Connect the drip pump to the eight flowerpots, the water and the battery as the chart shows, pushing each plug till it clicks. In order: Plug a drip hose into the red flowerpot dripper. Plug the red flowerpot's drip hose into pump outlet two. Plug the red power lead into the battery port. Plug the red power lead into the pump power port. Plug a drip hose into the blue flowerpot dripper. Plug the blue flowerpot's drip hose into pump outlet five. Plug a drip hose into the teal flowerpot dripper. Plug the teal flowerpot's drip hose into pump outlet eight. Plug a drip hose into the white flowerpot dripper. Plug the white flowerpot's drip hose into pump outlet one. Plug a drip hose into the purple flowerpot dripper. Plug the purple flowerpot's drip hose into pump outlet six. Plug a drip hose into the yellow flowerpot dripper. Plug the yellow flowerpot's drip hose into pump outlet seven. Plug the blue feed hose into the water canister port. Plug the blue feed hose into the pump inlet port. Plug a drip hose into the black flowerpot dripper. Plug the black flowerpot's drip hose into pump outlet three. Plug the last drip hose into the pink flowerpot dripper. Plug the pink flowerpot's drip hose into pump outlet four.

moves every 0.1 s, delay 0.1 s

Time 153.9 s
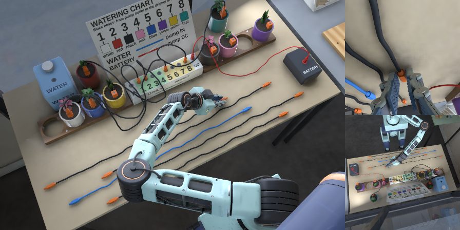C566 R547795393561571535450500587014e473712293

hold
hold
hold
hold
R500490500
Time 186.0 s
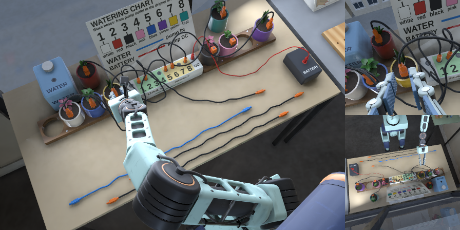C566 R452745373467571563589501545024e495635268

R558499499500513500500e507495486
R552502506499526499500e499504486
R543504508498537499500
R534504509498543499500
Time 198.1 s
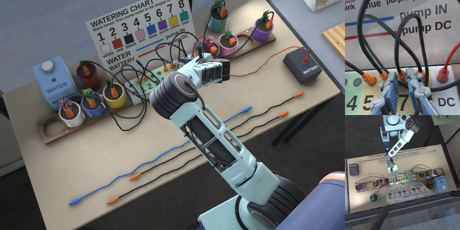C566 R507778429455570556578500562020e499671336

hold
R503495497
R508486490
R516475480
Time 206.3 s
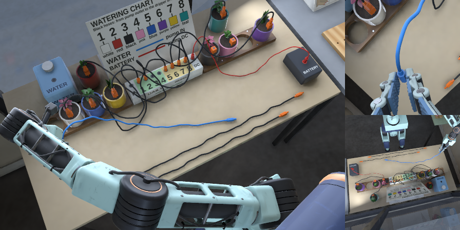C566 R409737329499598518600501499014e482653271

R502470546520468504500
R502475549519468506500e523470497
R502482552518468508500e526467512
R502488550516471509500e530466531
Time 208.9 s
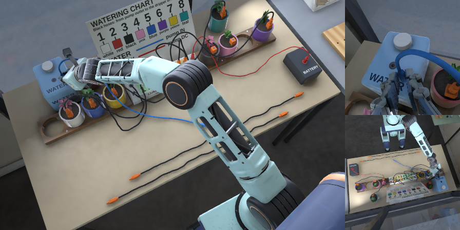C566 R398754401439570537552500585014e507661338

hold
hold
R485502497
R470505496500500501500
R470506501
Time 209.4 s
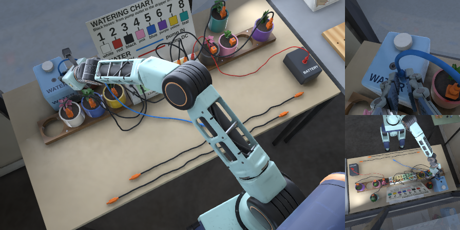C566 R395754400439570537552500585014e505663338

R479503507
R489500507
R494501504
hold
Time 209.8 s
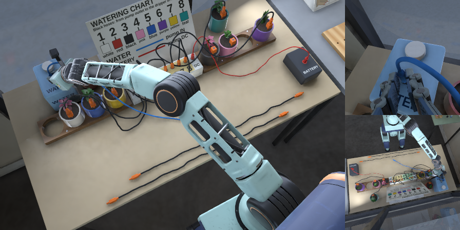C566 R386756402439570537553500585014e500674338

R499501500
R500503500
R500505500
R500507500
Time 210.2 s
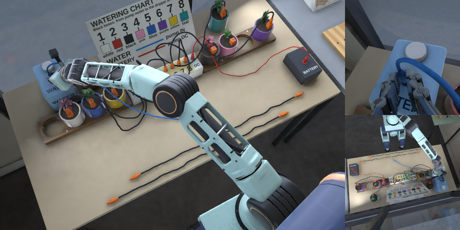C566 R385757402439570537552500585014e500675338

R500511499
R500513499
R500514498
R501515498
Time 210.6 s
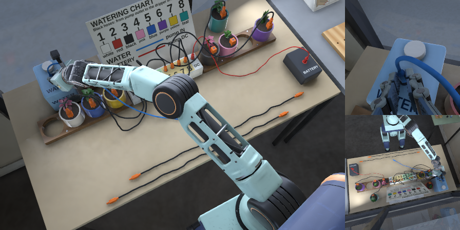C566 R385758403438569538552500585014e499676338

R501517498
hold
hold
hold
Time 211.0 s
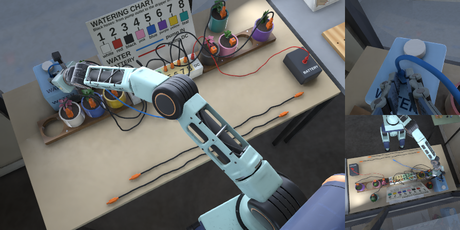C566 R385760403437568538552500585014e499676338

R500505499
R499499500
R499497500
hold
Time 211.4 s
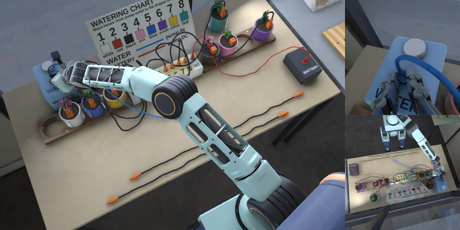C566 R385760403439569538552500585014e499677338

hold
R500498499500500500510
R500498499500500500507
hold
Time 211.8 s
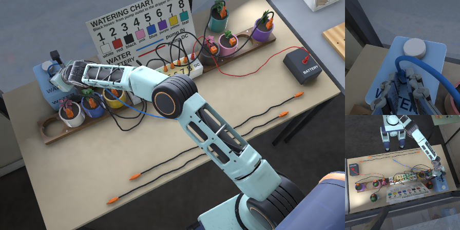C566 R385759403439570538553500585016e499677339

hold
R502494500
R505481498
R512466494
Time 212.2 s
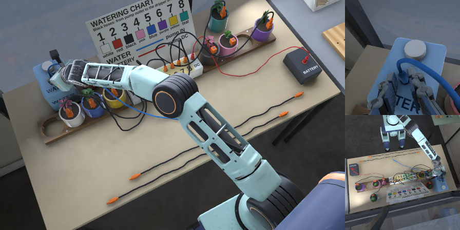C566 R385757402439570538552500585021e500675338

R520455489
R530459481500500500503
R541471473
R544478465499502499500
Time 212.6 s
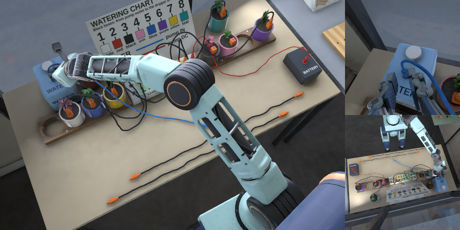C566 R396740396438569538552500585023e507656335

R540474461499506499500
R531476464499511499500
R521483473499516499500
R513491482499519498500
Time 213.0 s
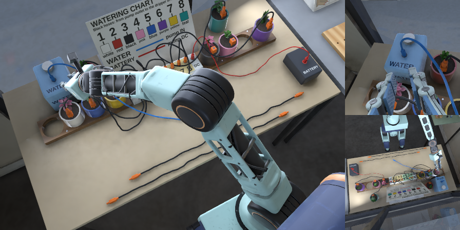C566 R411730380443569544562501579024e512632313

R509492485500520498500e484495453
R511492483500524499500e487498461
R515493482499533499500
R518495482499542499500
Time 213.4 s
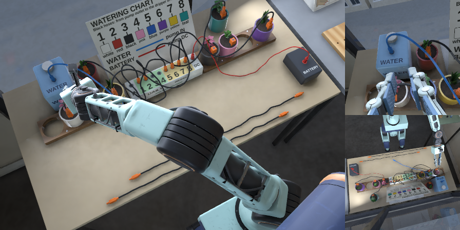C566 R417727373461571559584502554024e505628293

R519499483498545498500
R521502485497545498500
R523504488496545499500
R523506489495545500500
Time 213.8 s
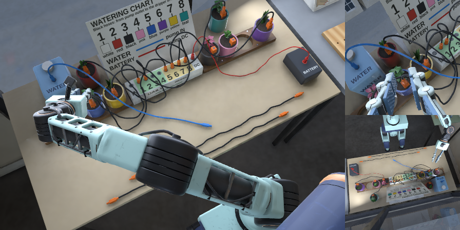C566 R425726366504574567600501492024e495636284

R525508491495545501500
R526509493494545503500
R526509496494544504500
R527509498495545505500
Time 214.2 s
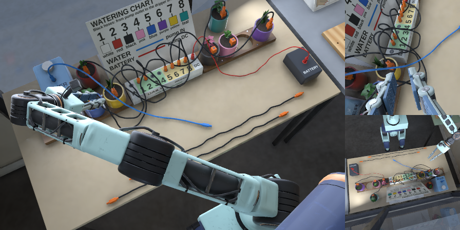C566 R436729363540580544573502431024e485650291

R526511499495544506500
R527511499496544507500
R527511500497544508500
R527511501499545510500e516488522
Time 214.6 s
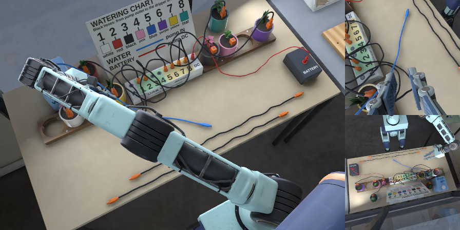C566 R448733363549587508515501401024e484660306

R527510502501544510500
R528510502502544510500
R527510502504543511500
R526510502507542510500
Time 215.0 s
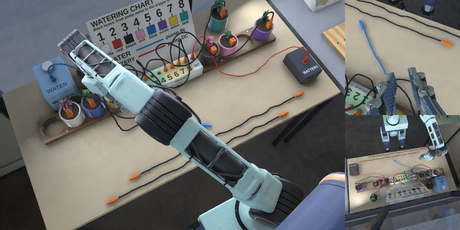C566 R460738364531593482450500413024e493651313

R526510501509543509500
R526511502510542508500e521468482
R527511502512542506500
R525511501513542503500
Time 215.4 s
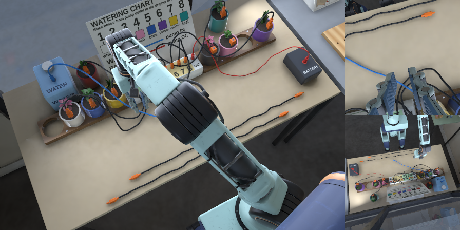C566 R471743364506598484408499461024e504635308

R525512501515542501500
R524513502515541499500
R522513502515540496500
R521513504516541493500e476510465
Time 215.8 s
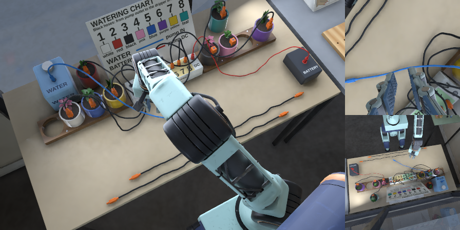C566 R482749365500600504403499524024e508627297

R519513505515541491500e464524465
R518514506514541489500e455538469
R517515508513541486500
R516516509511540484500
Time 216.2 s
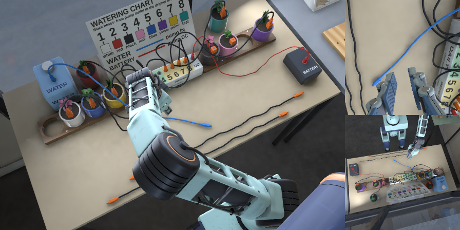C566 R491755367522596519435500576024e495636284

R516517509508540482500
R517519509506541481500
R519523509503539481500
R525530508501537482500
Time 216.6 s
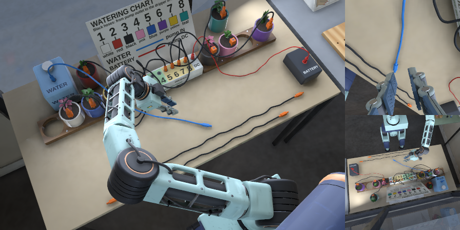C566 R498762371555583505491500600024e477665286

R530538505499529486500
R531541501498520490500
R525535498
R515524497500502499500e500515502
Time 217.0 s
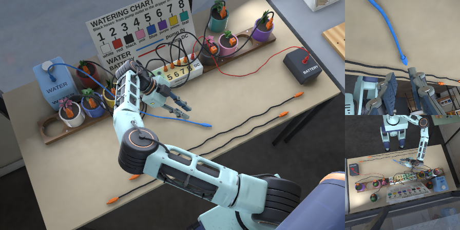C566 R510778372568570479529500596024e476690307

R506511497e499506499
Re499503499
R500500500500500501500
hold
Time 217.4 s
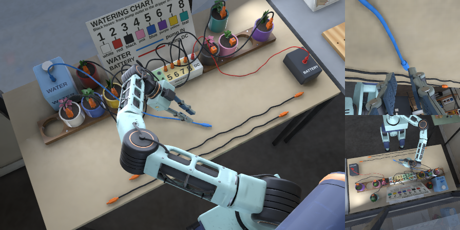C566 R513783372568570479530500596024e476694308

R503501500
R513504498500498500500
R522507495500496500500
R525508494500496500500
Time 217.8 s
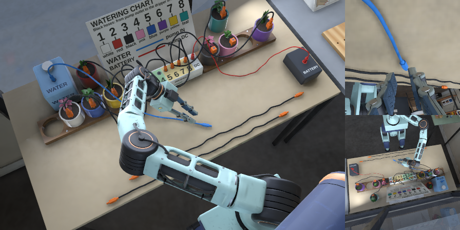C566 R517784371568571480528500596024e476694307

R524510495500496500500
R519516496500496500500
R512519497500496500500
R506517498
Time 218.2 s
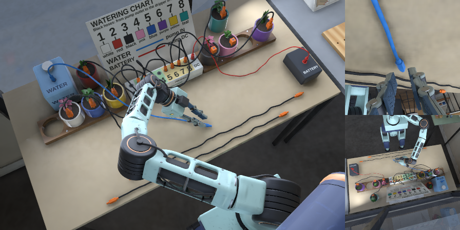C566 R526790369569571484522501597024e475694305

R503514499
R501509500
R500505500
hold
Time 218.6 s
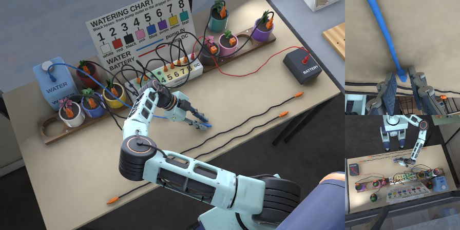C566 R527795368569571485521501598024e475698305

hold
R500502500500500500490
R500502500500500500490
R500502500500500500490
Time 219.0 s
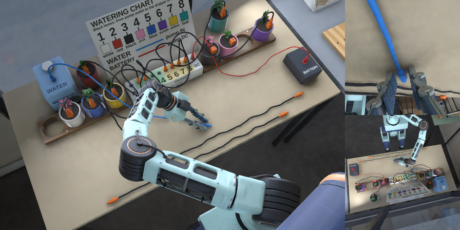C566 R527795368569571485521500598021e475698305

R500501500500500501484
hold
hold
hold
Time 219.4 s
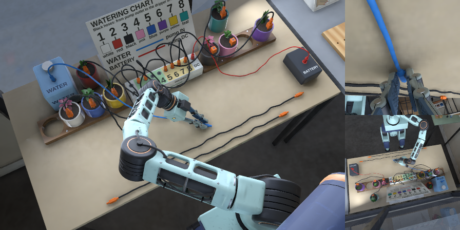C566 R527795368569571485521500598014e475698305

hold
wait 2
R499490500
R499476500500501501500
R498458500502503507500e501462495
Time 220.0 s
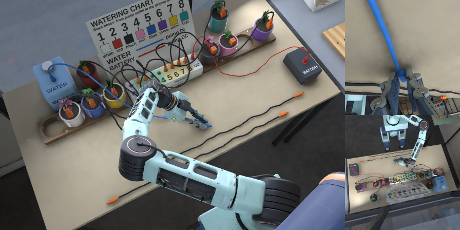C566 R527794368569571485521500598014e475697304

R495447501503507514500e507442497
R490443503506511522500e517425500
R484447505508513528500e526421500
R476454506511514530500e531427496
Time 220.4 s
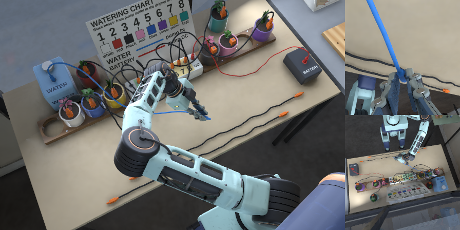C566 R524773369551585485530499595014e478672303

R469460507513515530500e534435490
R464468508514514529500e533445485
R458474509516514530500e534451481
R454485509519514529500
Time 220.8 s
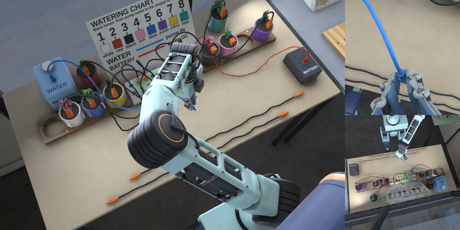C566 R512755372506600497550500587014e492643298

R454494508519514526500
R462503507517512521500e526476494
R471509505514509515500e516488501
R475511503512508513500e499500500
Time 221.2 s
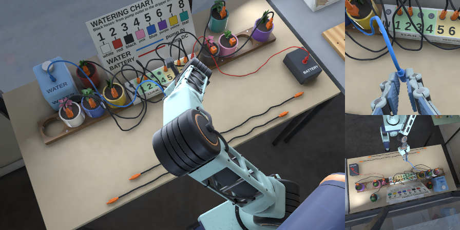C566 R493751376470592526566500575014e505629292

R475513503512508512500e475518492
R468519508513508512500e455539486
R462524513514507511500
R459525520511505508500
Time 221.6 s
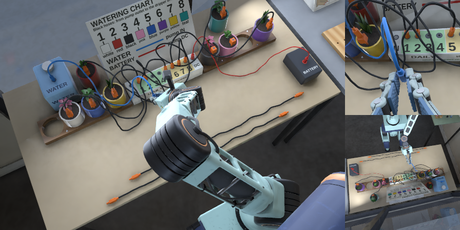C566 R481757378459579546575501566014e496636290

R457526526506502504500
R463523526
R474517522
R487509512
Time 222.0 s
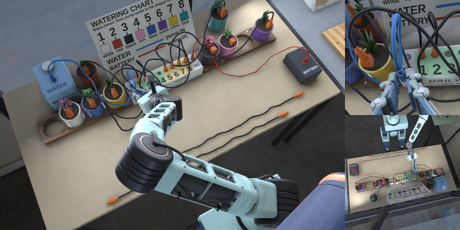C566 R464768388456571555579500562014e483653291

R495504505
hold
hold
hold
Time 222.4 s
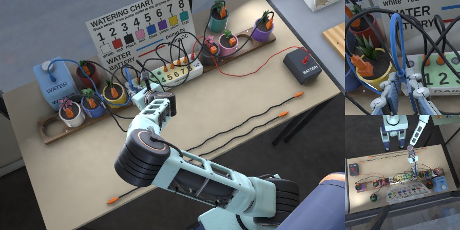C566 R461770392456571555578500562014e482656293

R497494512
R495489524501500501500
R495494529e503503519
R495503527
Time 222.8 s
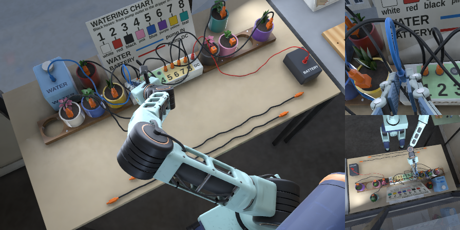C566 R460767398455570556578501562014e483655297

R496512516
R498518505
R500517500
R500513500
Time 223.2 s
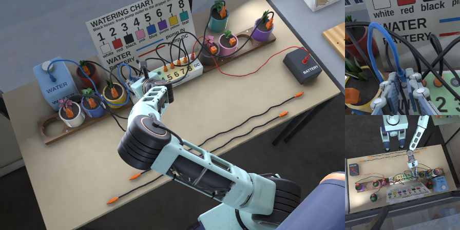C566 R458773404455570556578501562014e482661303

R499507499
R498503498
R496501496
R495500496
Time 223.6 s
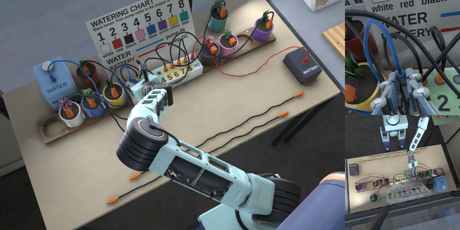C566 R458775404455570556578501562014e481664303

hold
hold
R501500501
R502500502
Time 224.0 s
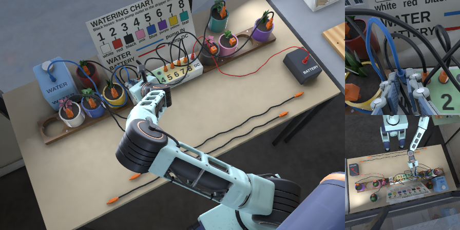C566 R457775403455570556578501562014e481664302

hold
R501501500
R500503500
R500505500
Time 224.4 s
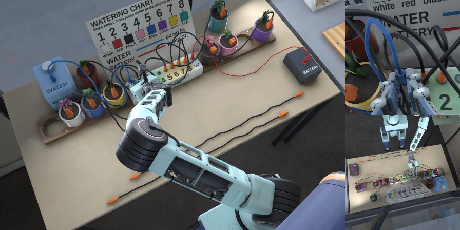C566 R458776403455570556578501562014e481664303

R500507500
R500510499
R500511499
R500512499
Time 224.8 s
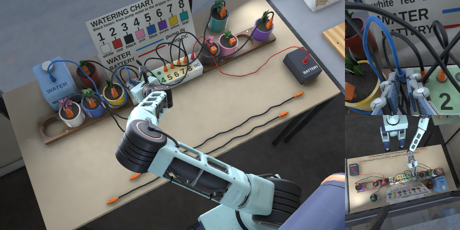C566 R458778403455569556578501562014e480666303

R500513499
R500515499
hold
R500511498
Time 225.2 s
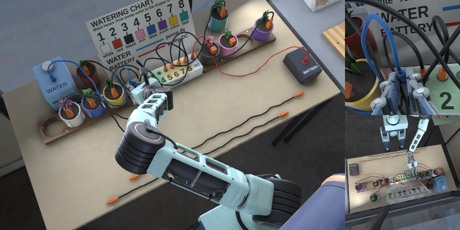C566 R458779403454568557578501562014e479669303

hold
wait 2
R500505499e500500500
R499499500e502495500
R499498500
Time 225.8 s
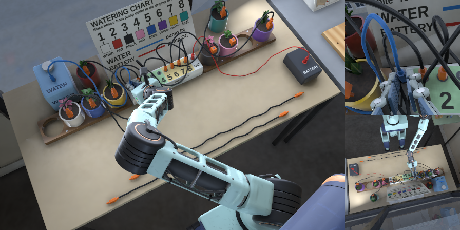C566 R458779403454569557578501562014e479669303

hold
hold
R500498500500500500510
R500498500500500500507
hold
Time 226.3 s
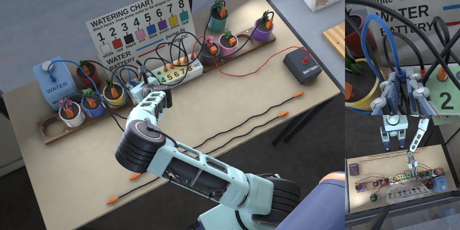C566 R458779403455570555578500562014e480667303

hold
hold
hold
hold
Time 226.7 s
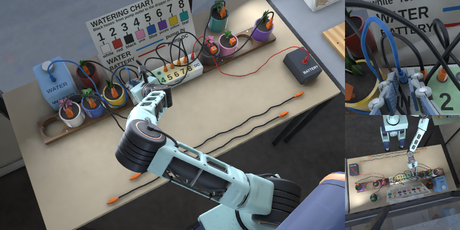C566 R458778404455570556578501562021e480667303

hold
R502496496
R507486490
R516475481
